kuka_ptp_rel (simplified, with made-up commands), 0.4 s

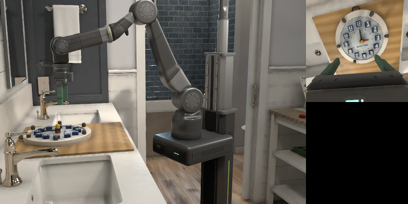R joints 17 36 69 0 76 14, 565 -222 1087, 0 0 -100, -52 -85 0, 110. Torso joints 488. Base. Camera 1070 1091 1315, -59 -79 -17, -80 60 0

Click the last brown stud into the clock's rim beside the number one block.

END
